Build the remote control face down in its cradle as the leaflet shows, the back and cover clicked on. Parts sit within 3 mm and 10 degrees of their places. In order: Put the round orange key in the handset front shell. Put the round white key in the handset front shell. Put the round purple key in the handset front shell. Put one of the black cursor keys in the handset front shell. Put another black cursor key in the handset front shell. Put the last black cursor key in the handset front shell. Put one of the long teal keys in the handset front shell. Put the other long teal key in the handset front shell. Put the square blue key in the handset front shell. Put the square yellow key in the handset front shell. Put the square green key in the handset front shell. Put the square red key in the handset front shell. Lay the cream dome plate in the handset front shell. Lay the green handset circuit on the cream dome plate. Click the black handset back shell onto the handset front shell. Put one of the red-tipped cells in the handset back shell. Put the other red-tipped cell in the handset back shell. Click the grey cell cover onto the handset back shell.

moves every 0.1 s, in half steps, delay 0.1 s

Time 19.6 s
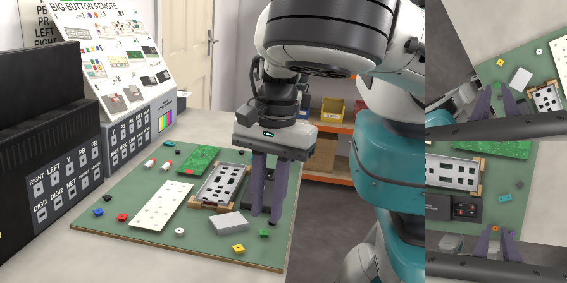C520 R549587473500600500528500596025e564510546 L525583395500600500414500552025e520495324

L500500500
R500502500
R506516498
R511530494
R507530495
R502522499
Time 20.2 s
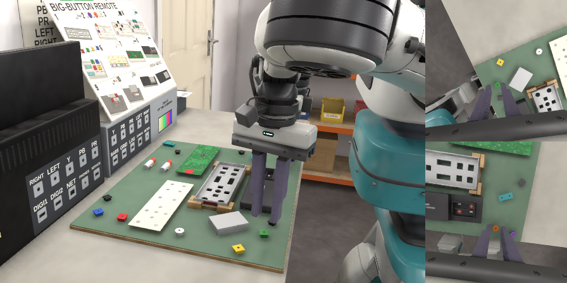C520 R550590473500600500528500596025e563512546 L525583395500600500414500552025e520495324

R500512500
hold
R500500500
hold
R500500500500500500489
hold
R500500500
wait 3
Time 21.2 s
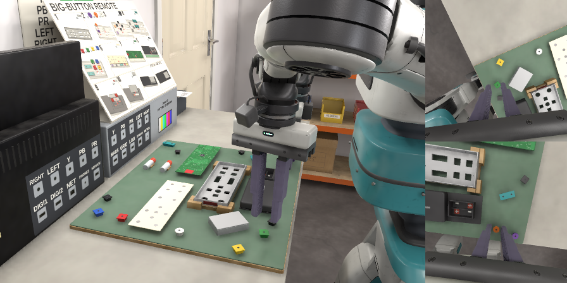C520 R550593473500600500528500596025e563514545 L525583395500600500414500552025e520495324

hold
hold
R500496500
R500484500500500500497
R497470499
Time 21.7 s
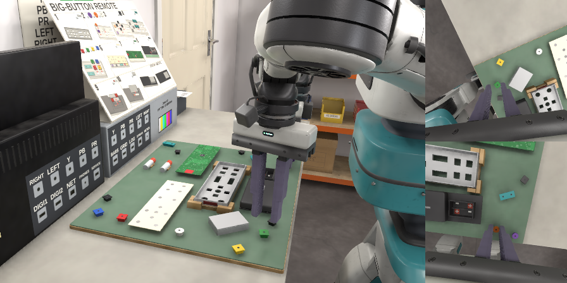C520 R550592473500600500528500596016e563514545 L525583395500600500414500552025e520495324

R488462490498500501500
R477464477e484472485
R454480455494500502500 Le503494501
R434494435492498503500
R421500422490498502500
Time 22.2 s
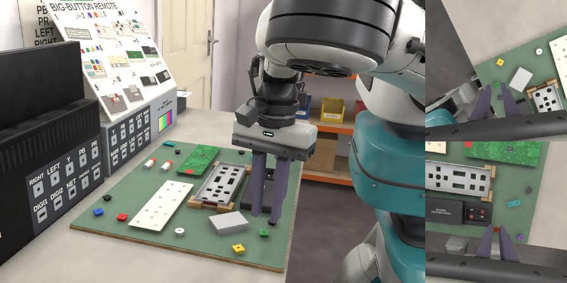C520 R540585464499600497528504596016e556508539 L525583396500600500414500552025e520494324

R415500418490500502500
R414500416489500504500
R413500414489500506500
R412500417489500504500
R412500417489500504500
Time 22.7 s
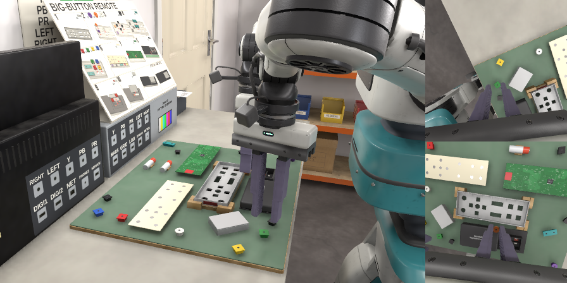C520 R519585444497599489527512595016e544511525 L525583396500600500414500552025e520494324

R417500419489500504500
R425504427491500505500
R445510448493502505500
R465516468
R483512487497500503500
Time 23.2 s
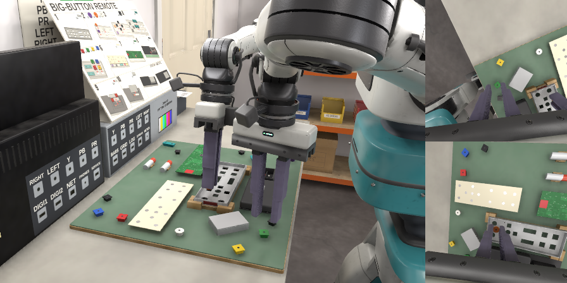C520 R499587426495598481528520594016e535516506 L525583395500600500414500552025e520494324

hold
R500500500
R500500500
R500502500
R500510500
R502518499
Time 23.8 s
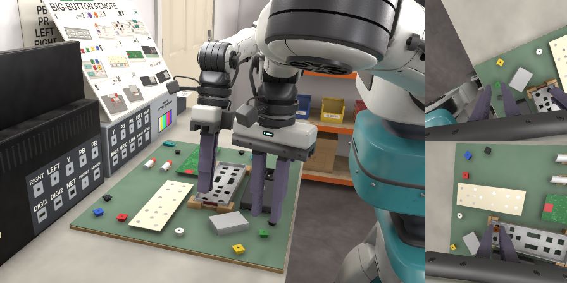C520 R498587425494598480527521594016e535517506 L525583395500600500414500552025e520494324

R502518499
R500512500
hold
hold
R500500500
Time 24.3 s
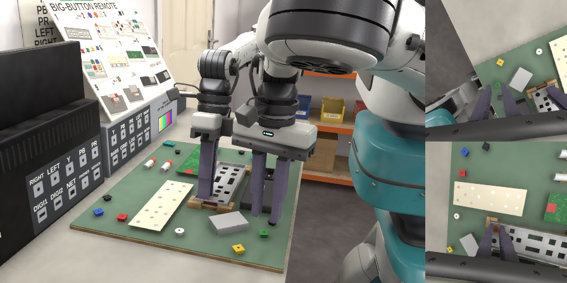C520 R498591425494598480527521594016e535518505 L525583395500600500414500552025e520494324

hold
R500500500500500500507
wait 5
R500498500
R500486500
R501474502
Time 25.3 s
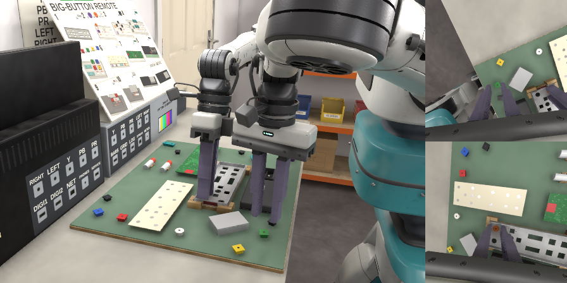C520 R498590425494598480527521594023e535518506 L525583395500600500414500552025e520494324

R509474512502508499500e505474513
R522480524504518499500e506474523 L496500499
R541488549506534498500 L480500499
R560498572508550497500 L457504499
R574504586511560494500 L420510497
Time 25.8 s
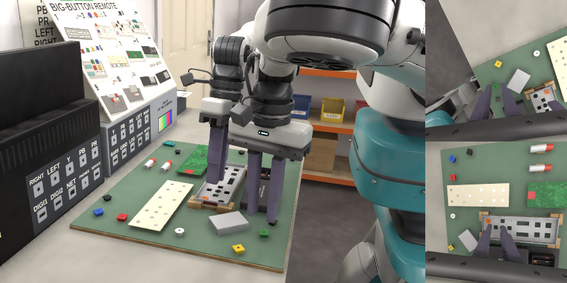C520 R507585435491599486550517585023e539512515 L521584395500600500414500552025e520494324

R577500589510564492500 L383510496
R580500592509566490500 L368508493
R581500594509566488500e542482563 L372504493
R582500591508564486500 L403506497e485506523
R584500591508564486500 L440510499
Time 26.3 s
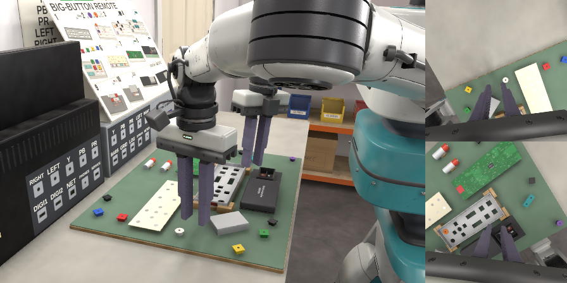C520 R527585457493600497588507547023e548508529 L492586395501600500414501551025e517498326

R584500591506566487500 L470506500
R583502589503566486500
R580500584503562486500
R572500576502556487500
R554506555501542491500
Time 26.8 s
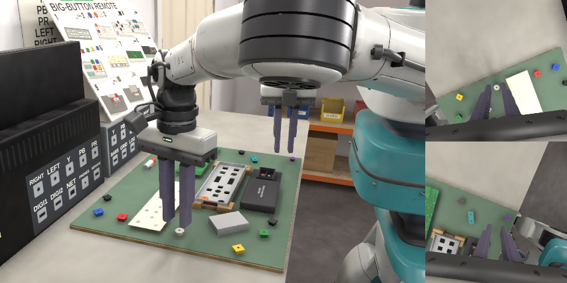C520 R550585480504600501599496489023e568508548 L486587395500600500414500552025e515499329

R534512534502526493500
R514510516
hold
R500500500500500500500
hold
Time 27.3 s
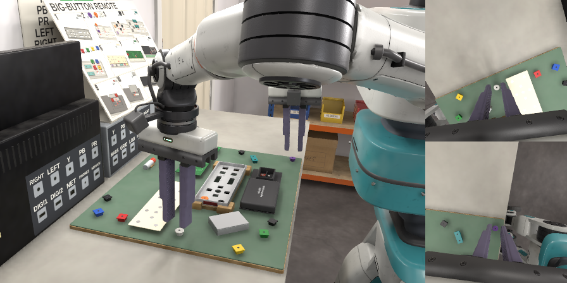C520 R556587486508600500596492473023e580511555 L486587395500600500414500552025e515499329

hold
R498516494500500500503 L505518507
R498532490e481508490 L507534512
R497532492 L505532509
R497520497500500500500 L501520504
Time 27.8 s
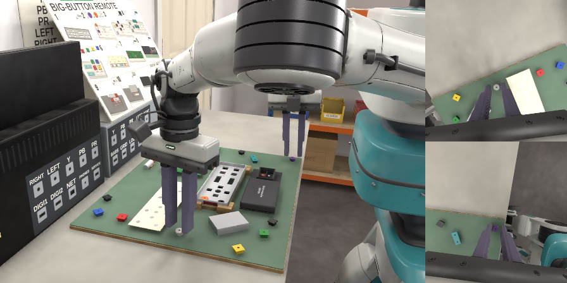C520 R556591485509600500596492472024e578512554 L487591397500600500414500552025e514500330

R500510500 L500510500
R502504499
hold
R500500500 L500500500
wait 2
L500500500500500500489
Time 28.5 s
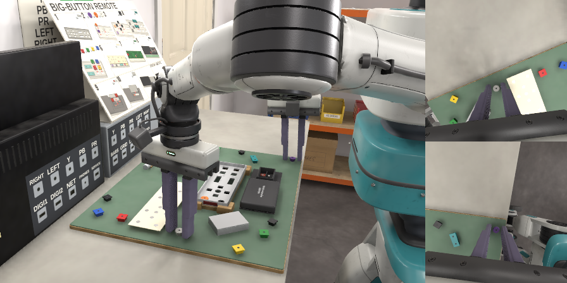C520 R556593484509600500596492472026e577513554 L487593397500600500414500552025e514502331

hold
hold
hold
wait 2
L500492500500500500497
L500476500
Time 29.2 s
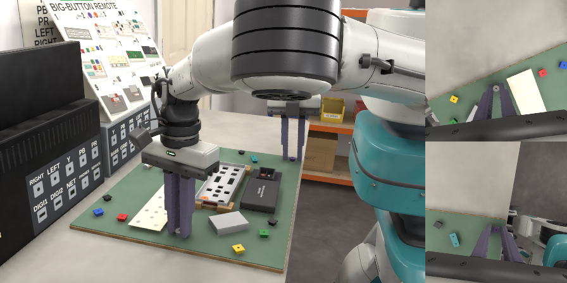C520 R556593484509600500596492472026e577513554 L487593397500600500414500552016e514501331

L503464508500504500500
L509462520500508500500e500476511
L520472542500516500500
L529488568500528500500
L538498588500536500500
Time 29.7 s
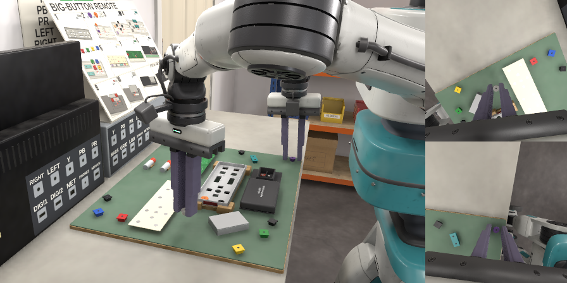C520 R556593484508600500596492472026e577513554 L490585403500600500420500559016e514497333

L544500599500538500500e470492581
L544500599500538500500e474492586
L541500596502538499500e480498584
L534506577502532499500
L523512551502520499500
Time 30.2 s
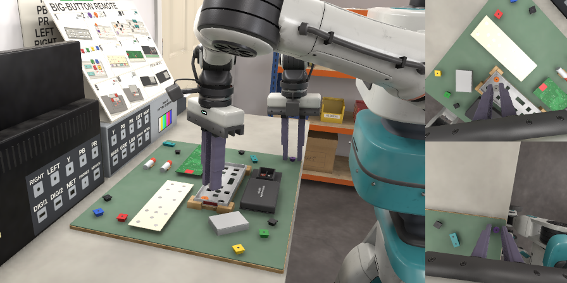C520 R556593484509600500596492472026e577513554 L503586430500600500448500585016e506496359

L512514528500510500500
hold
hold
L500500500502500499500
L500500500
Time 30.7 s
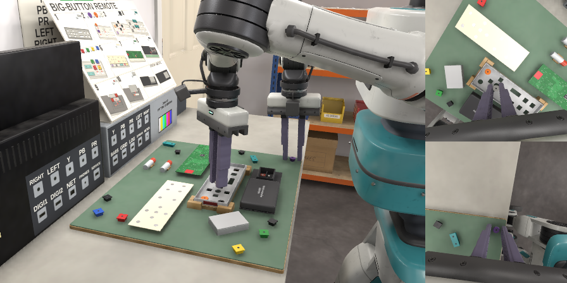C520 R556593484509600500596492472026e577513554 L505587434500600500452500587016e506497362

hold
L500506500
L500516500
L500520500
L500518500
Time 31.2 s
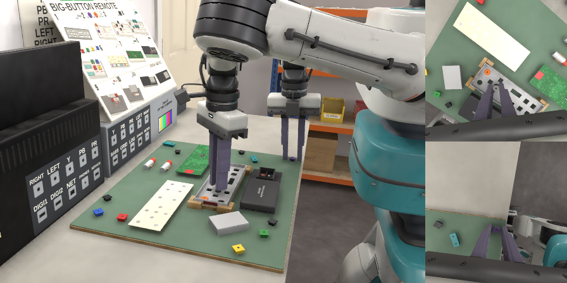C520 R556593484509600500596492472026e577513554 L505590434500600500452500588016e506498362

L500510500
L500504500
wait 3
R500500500500500500488 L501500502500500500508
hold
L500500500
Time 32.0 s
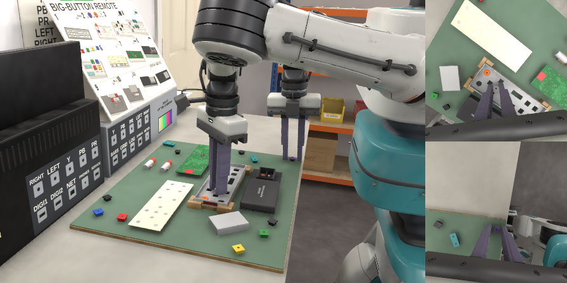C520 R556593484509600500596492472026e577513554 L505591434500600500452500588016e505500363

hold
hold
hold
R500492500 L500490500
R500476500500500500497 L500474500
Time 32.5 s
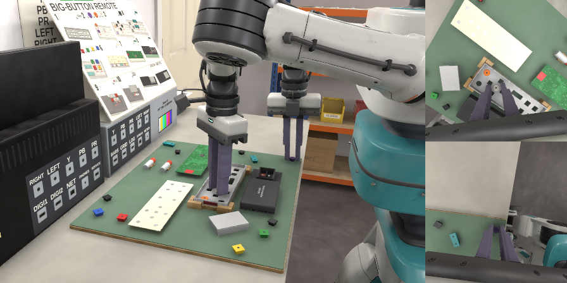C520 R556593484509600500596492472016e577513554 L505591434500600500452500588024e505500363

R494464494500494500500 L491468499500506500500
R484462480501486502500 L477474496500514500500
R465472457500470506500 L448484491500528500500e502498493
R445488431501448508500 L416494486500548500500e498510494
R427498410500434511500 L394500483500562500500e495522498
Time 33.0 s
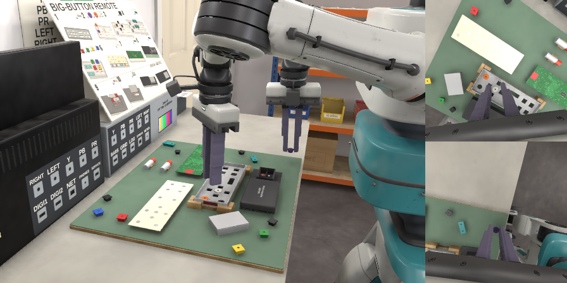C520 R552585480506600501599494484016e571509550 L499585433500600500462500593024e506498361

R418502398497428514500 L381502482500568500500e493528509
R419500393493424515500 L376500481500572500500e492532520
R419500393490422514500 L376500481501574502500e492532531
R419500393490424512500 L381500484499570503500e494532547
R422500397489428510500 L390500485499564503500e496530559
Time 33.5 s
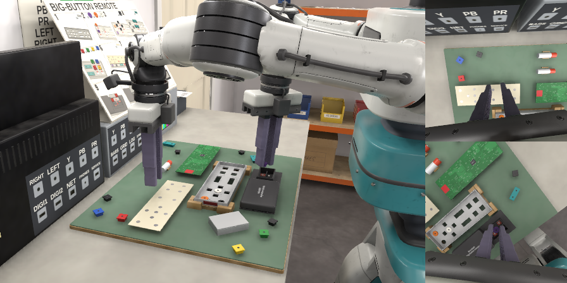C520 R530585453494600498586506550016e547508528 L468585429501600500524499597024e504505365

R425500400488430509500 L408502487501556502500e499526562
R426500403486430509500 L435510492501540504500
R437504414488438507500 L461512497499524504500
R457512439491456503500 L481506501499510503500
R474514465492476503500
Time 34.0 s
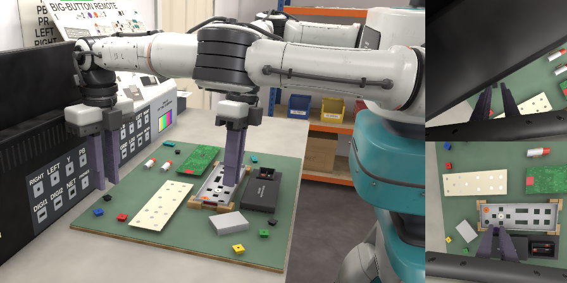C520 R510585427494598484538517591016e537513510 L446587426500600500563499578024e504513379

R487510488
R495504498499498503500
R499500503
hold
R499502503 L501506497
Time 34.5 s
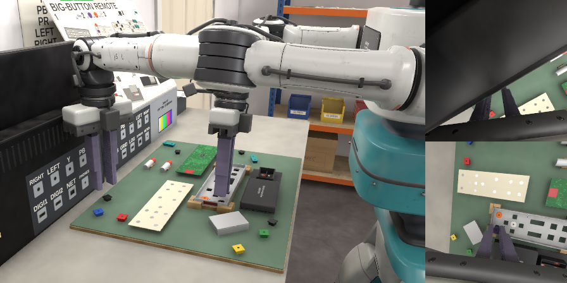C520 R507587423494598480527521594016e536515507 L446587427500600500564500577024e504513380

R498512501 L506522494
R500518500 L509532490
R502516499 L506528494
R500510500 L502518499
hold
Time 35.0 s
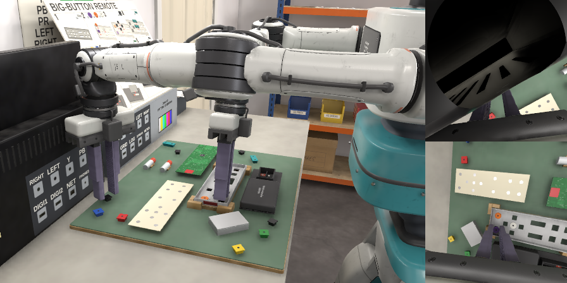C520 R506590423494598480527521594016e536517507 L447592425500600500564500577024e504515377

R500502500 L500502500
hold
hold
hold
R500500500500500500507 L500500500500500500488
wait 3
